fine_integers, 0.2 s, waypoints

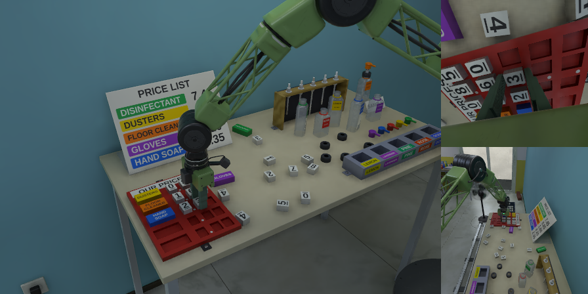R 969 175 840, 0 0 -100, -60 80 0, 38. Base. Camera 787 985 1540, 12 -84 -52, -99 -13 -2
96904,17472,83955,9964,-29750,15,3771,0,0,0

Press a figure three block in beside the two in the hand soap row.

96903,17476,84029,9998,-29760,10,4268,-6,-2,0
